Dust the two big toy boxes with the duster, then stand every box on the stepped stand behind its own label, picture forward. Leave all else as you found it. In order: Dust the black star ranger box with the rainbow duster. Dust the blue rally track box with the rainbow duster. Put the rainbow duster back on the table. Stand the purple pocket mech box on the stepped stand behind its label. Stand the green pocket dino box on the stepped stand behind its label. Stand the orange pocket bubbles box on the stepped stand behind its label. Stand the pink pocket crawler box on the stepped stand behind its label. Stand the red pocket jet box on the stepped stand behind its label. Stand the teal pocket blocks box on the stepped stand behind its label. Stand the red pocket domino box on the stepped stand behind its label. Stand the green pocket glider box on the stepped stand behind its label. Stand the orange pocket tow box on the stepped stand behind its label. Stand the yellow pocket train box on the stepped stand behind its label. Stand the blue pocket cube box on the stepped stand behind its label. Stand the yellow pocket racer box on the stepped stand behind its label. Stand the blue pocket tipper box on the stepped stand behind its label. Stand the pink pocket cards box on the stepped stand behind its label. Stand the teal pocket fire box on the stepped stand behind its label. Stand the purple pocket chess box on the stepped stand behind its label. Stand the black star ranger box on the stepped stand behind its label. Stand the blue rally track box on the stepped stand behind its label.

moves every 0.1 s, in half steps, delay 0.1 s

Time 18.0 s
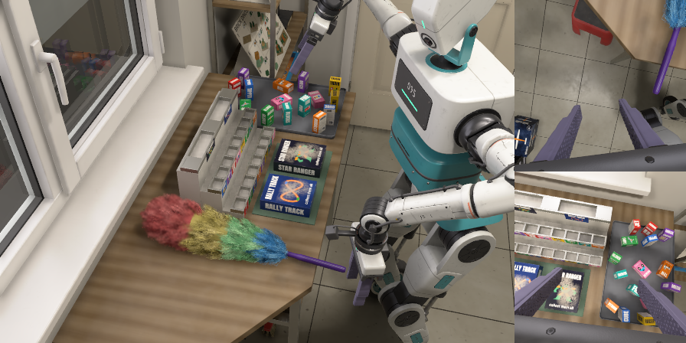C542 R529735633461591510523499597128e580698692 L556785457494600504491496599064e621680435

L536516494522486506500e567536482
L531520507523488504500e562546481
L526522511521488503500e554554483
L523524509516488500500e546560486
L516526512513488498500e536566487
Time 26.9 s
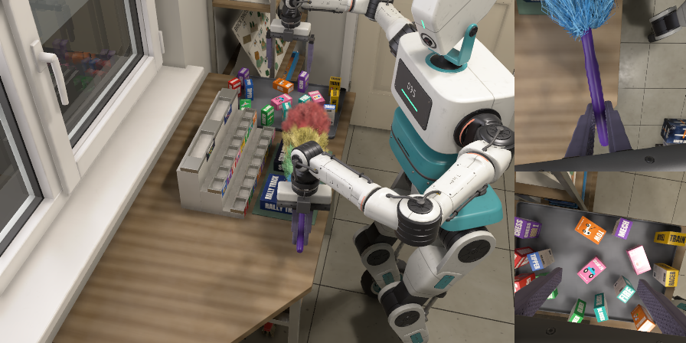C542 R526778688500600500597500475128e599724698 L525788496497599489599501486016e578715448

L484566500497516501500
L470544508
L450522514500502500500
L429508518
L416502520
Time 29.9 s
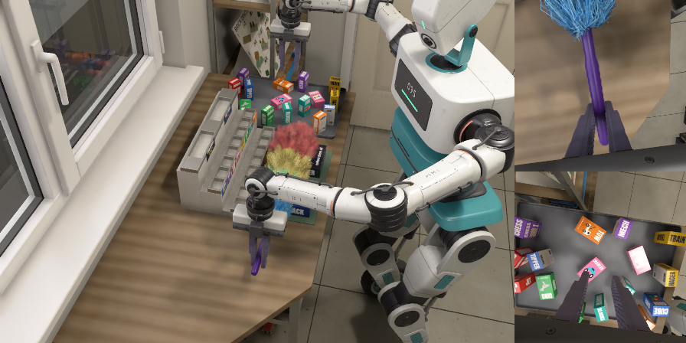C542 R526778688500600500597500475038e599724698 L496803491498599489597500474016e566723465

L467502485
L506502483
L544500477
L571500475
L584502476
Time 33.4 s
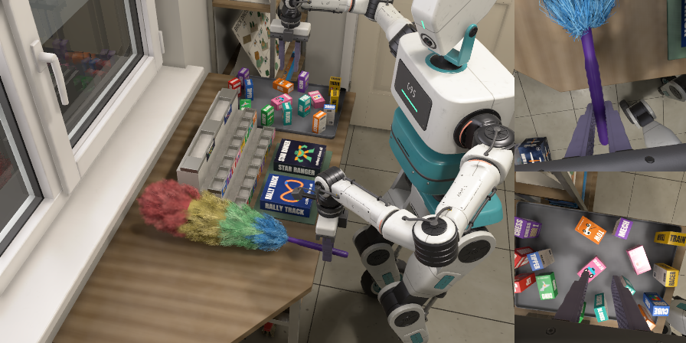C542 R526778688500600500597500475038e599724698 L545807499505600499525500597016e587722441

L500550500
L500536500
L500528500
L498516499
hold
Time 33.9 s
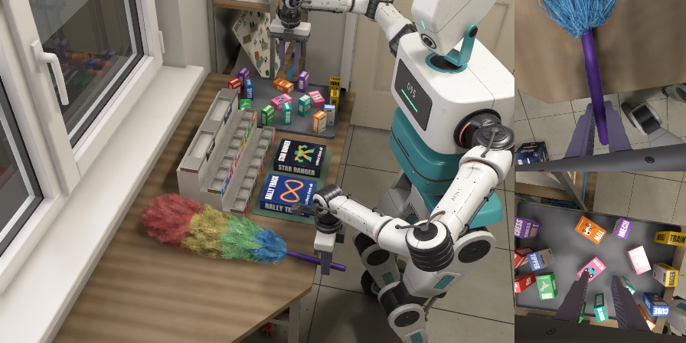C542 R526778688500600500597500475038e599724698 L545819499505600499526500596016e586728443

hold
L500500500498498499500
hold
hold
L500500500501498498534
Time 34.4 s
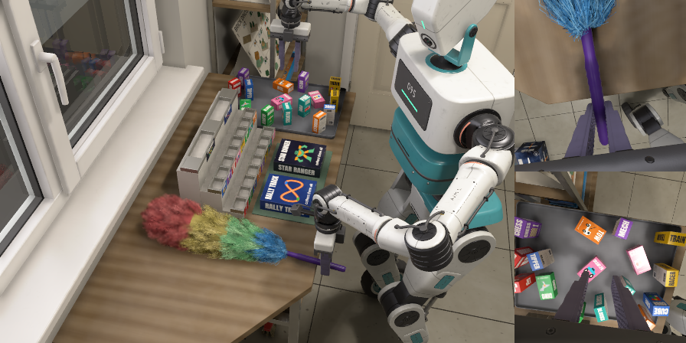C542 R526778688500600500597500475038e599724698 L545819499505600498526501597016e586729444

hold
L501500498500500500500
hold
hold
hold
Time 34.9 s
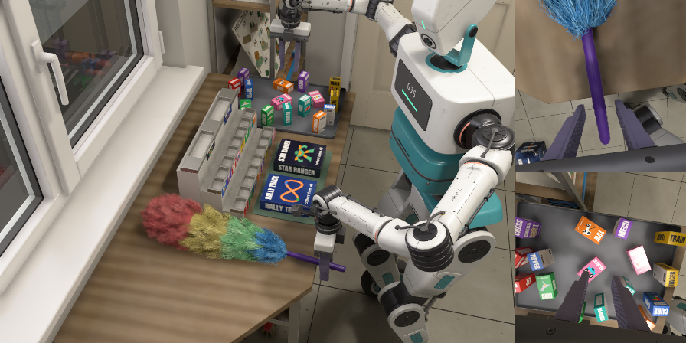C542 R526778688500600500597500475038e599724698 L545819498505600498526500597051e586729443

hold
hold
R511506516496504502497 L499478502
R524514533491510504500 L500454500
R541522552484516507500 L501430498
R551528568481518508500e569530494 L502414497
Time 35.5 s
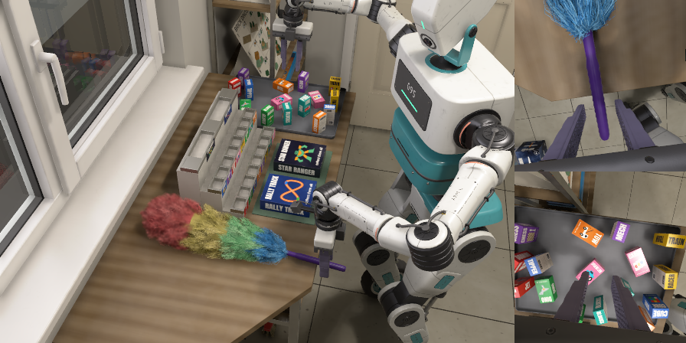C542 R528779690499600498596500473038e603727698 L544816499505600499526500597050e586727443

R552532569481518508500e561526492 L503406490501500503500
R544532559484516504500 L505406484
R527534537491510504500 L506406478501500503500
R512534519497504501500 L506406478501500503500e526456483
R506522506500502500500 L506408478501498503500e524458487
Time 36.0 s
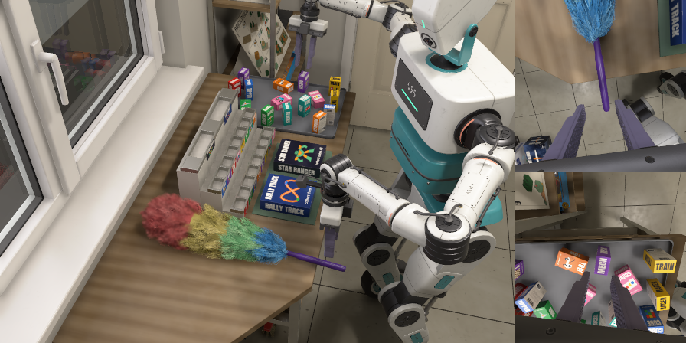C542 R540788707491598481591500458035e617734696 L546789495502600499526500597050e592716438

R500508500 L505414480501500503500e522462490
L506434485502500501500
L503456490502500501500
L501478494
hold
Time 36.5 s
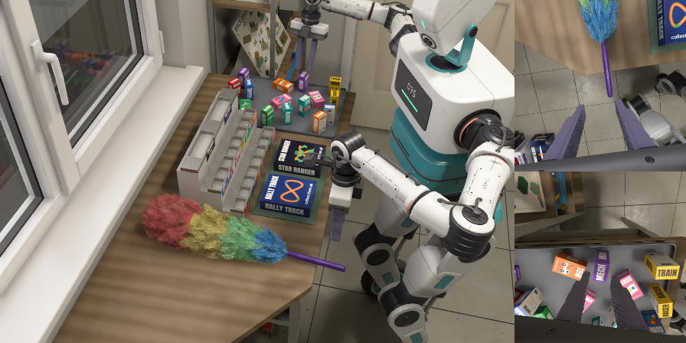C542 R541791707491598481590500457035e617735696 L547769491500600500526500597050e598708435

hold
hold
hold
R500514500
R500528500
R500540500
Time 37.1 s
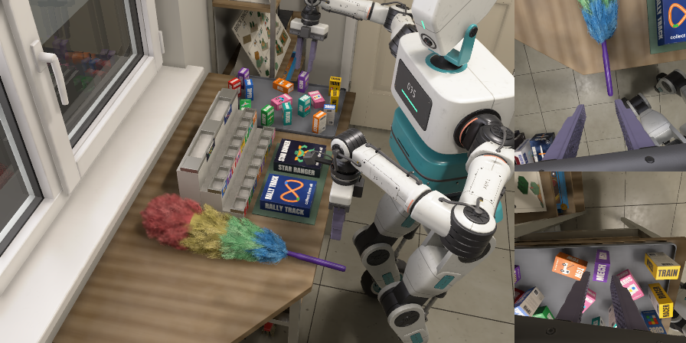C542 R541792707491598482590500457035e617735696 L547768490500600500526500597050e598707435

R500542500e499510497
R500538500
R500528500
R502516501
hold
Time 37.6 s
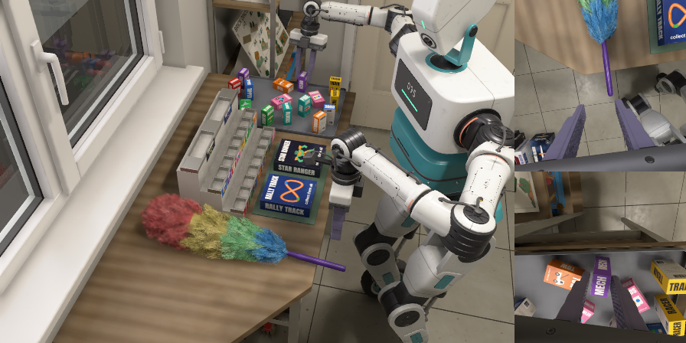C542 R540802707491598481590500457035e618736696 L547768490500600500526500597050e598707435

hold
hold
R500500500500500500497
R500500500500500500496
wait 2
R500500500500500500497
hold
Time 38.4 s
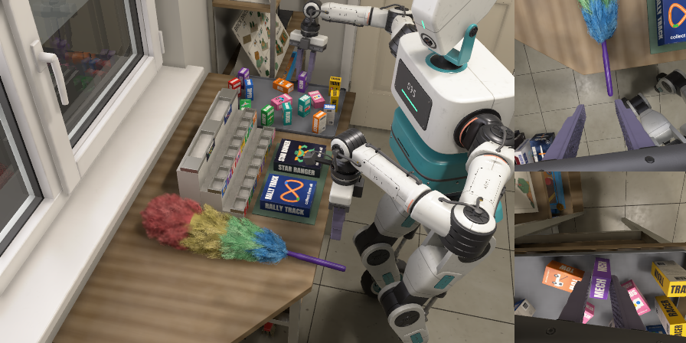C542 R541802707491598481590500457031e618737696 L547768490500600500526500597050e598707435

R500500500500500500497
hold
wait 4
R500476500
R500448500
R498424499e493492503
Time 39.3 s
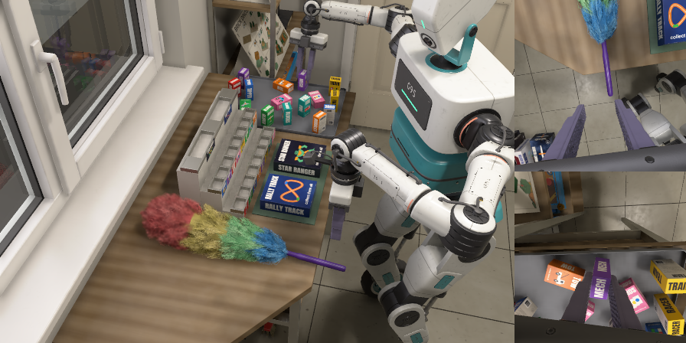C542 R541799707491598481590500457027e618736696 L547768490500600500526500597050e598707435

R500412500e488490504
R500422500e489478507
R501446498e493474508
R501472498e497480505
R500492500e499492502
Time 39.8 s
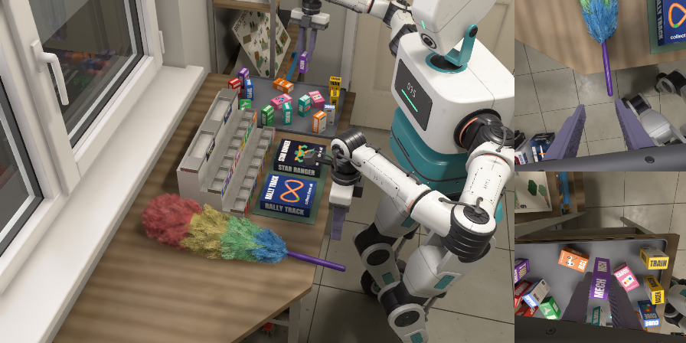C542 R541781707491598482590500457027e616732697 L547768490500600500526500597050e598707435

Re497500501
hold
R498500496
R489496479
R477494456500498500500
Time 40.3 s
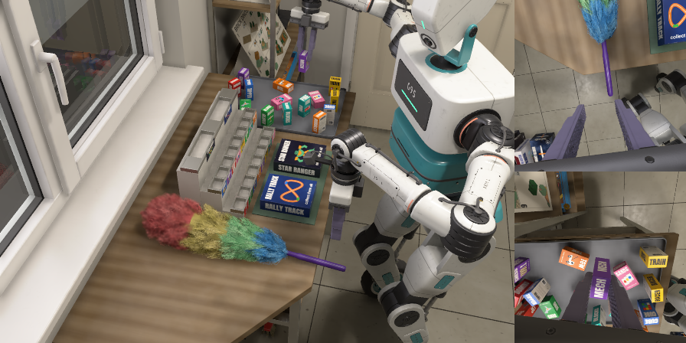C542 R540780707491598481590500457027e616731697 L547768490500600500526500597050e598707435

R464492427500496500500
R454492405e467490504
R449488395500496500500e457484505
R445486393500496500500e450474505
R446488391498496499500e440466504
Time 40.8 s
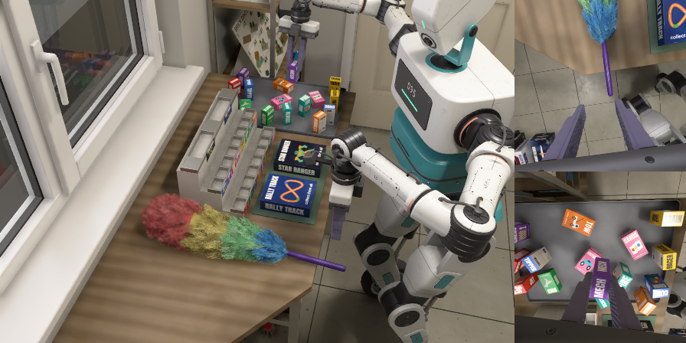C542 R529777683492598482592500460027e609728698 L547768490500600500526500597050e598707435

R445488390497496501500
R446488388497496501500
R446486388499494502500
R445488390
R445488390499496502500
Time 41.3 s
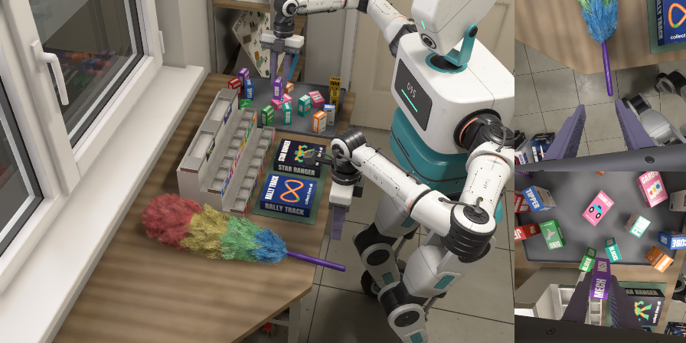C542 R514774653493598482593500464027e590716697 L547768490500600500526500597050e598707435

R445488390497496501500e410446460
R445486390497496501500
R442484391499496502500
R445488390499496502500
R443486389499496502500
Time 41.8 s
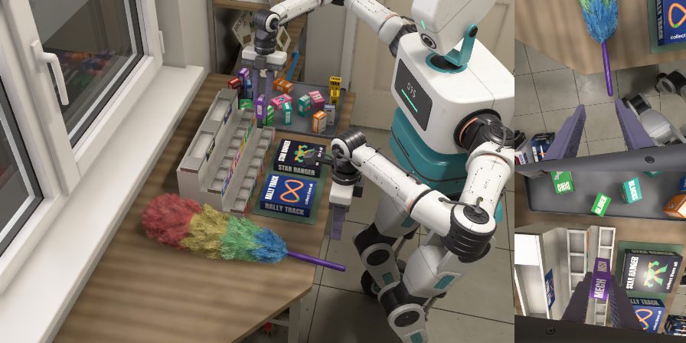C542 R499771623494598481595500467027e564702685 L547768490500600500526500597050e598707435

R445486390499496502500
R445488390499496502500e429474409
R444488392499494502500
R444486392
R446488391499496502500
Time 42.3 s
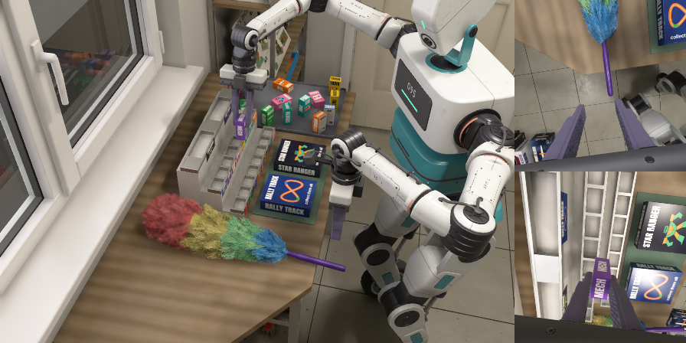C542 R485767592495598481596500472027e544695660 L547768490500600500526500597050e598707435

R445488393499496502500
R447496401499496502500
R461516425
R474536454499498502500
R485544482
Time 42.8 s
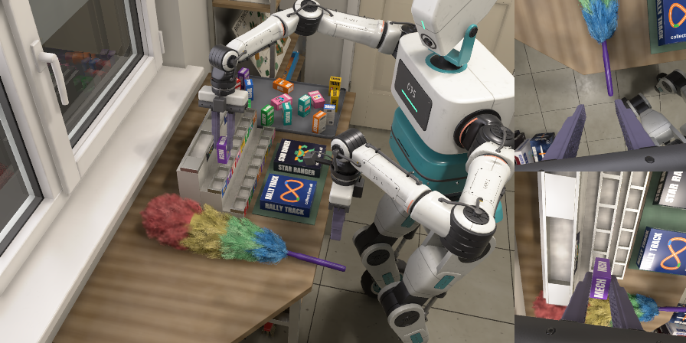C542 R473768567496598481597499475027e533698631 L547768490500600500526500597050e598707435

R495542497
R499526502
hold
hold
hold
R499506502
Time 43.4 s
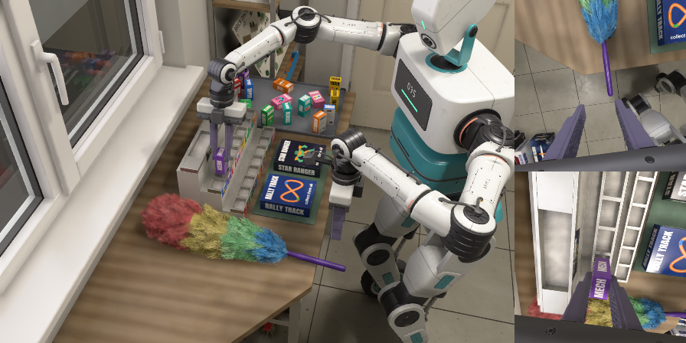C542 R472776566495598480597500475027e532703628 L547768490500600500526500597050e598707435

R499514502
R500520500
R500518500
R500516500
R500514500
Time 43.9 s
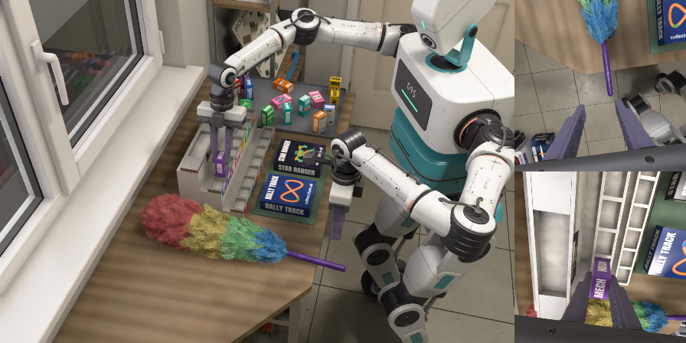C542 R471779566495598480597500475027e531704628 L547768490500600500526500597050e598707435

R500510500
hold
hold
R500500500500500500511
hold
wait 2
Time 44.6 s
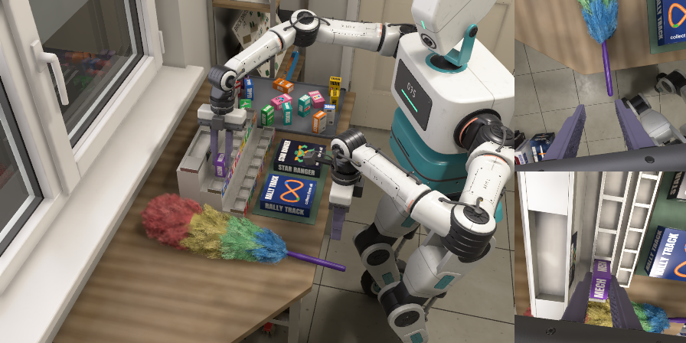C542 R471781566495598480597500475027e531705628 L547768490500600500526500597050e598707435

hold
hold
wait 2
R500476500500500500510
R501452503
R503438511502500501500e507464509
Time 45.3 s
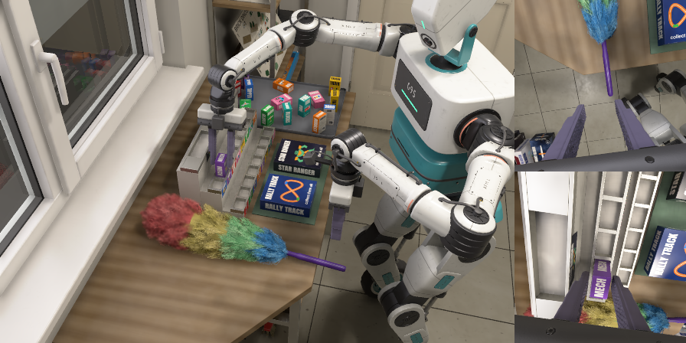C542 R471780566495598480597500475038e531705628 L547768490500600500526500597050e598707435

R504438528504498500500e510460515
R509454563510496499500e513466536
R515476600514494499500e517474561
R517490620517492499500
R518494625520490498500
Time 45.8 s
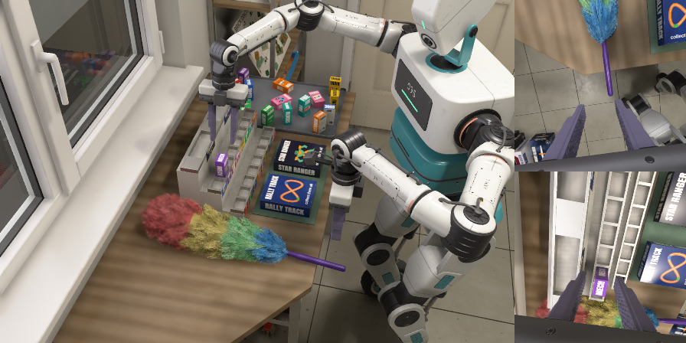C542 R473766579495599487597502477048e534695636 L547768490500600500526500597050e598707435

R520496626520492498500
R521496624520492498500
R520496626519492495500
R518496625519492495500e530490551
R518496625520492498500
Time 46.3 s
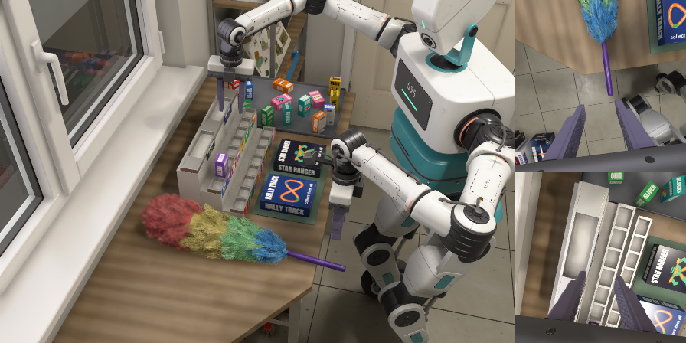C542 R478765614497600504599504486048e541693655 L547768490500600500526500597050e598707435

R518494625520492498500
R520496626519492495500
R518496625519492495500
R518500625521492496500
R519510621519492495500
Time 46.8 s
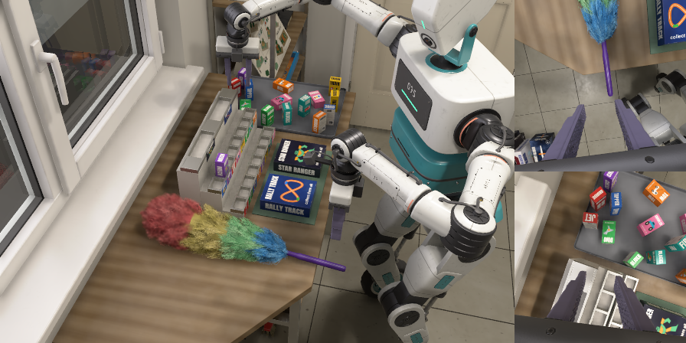C542 R483764648498598521600503495048e551693669 L547768490500600500526500597050e598707435

R517538604516494496500
R510566581514496497500
R506590548e502546515
R502598520504498500500e495550509
R501582505
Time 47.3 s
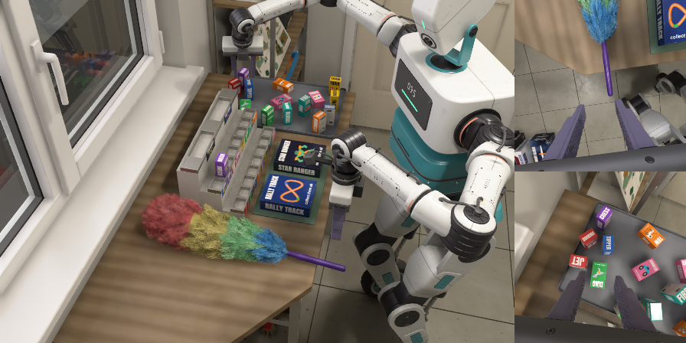C542 R487777673500594533600500500048e556701677 L547768490500600500526500597050e598707435

R500554500
R498526499
hold
hold
hold
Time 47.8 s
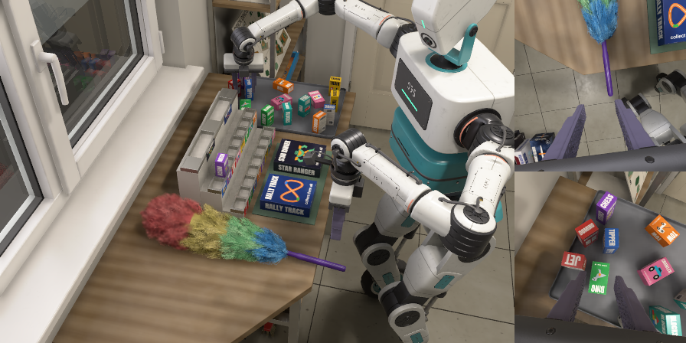C542 R487790674500594535600500501048e554706677 L547768490500600500526500597050e598707435

hold
R500518500
R500538500
R500550500
R500554500
R500556500
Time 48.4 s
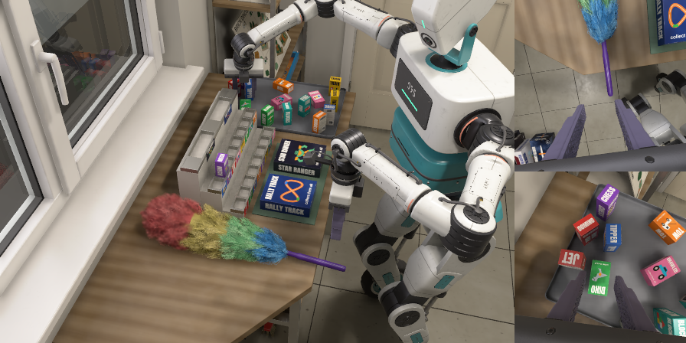C542 R487797674500594534600500501048e553709676 L547768490500600500526500597050e598707435

R500554500
R500548500
R500538500
R501520498
hold
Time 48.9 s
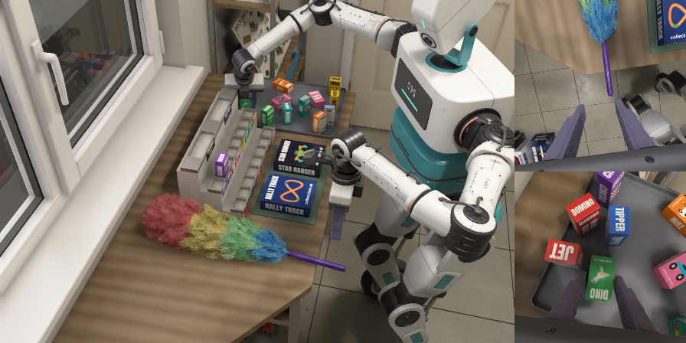C542 R487810674500594535600500501048e550714674 L547768490500600500526500597050e598707435

hold
hold
R499500502500500500497
R500500500500500500496
hold
R500500500500500500497
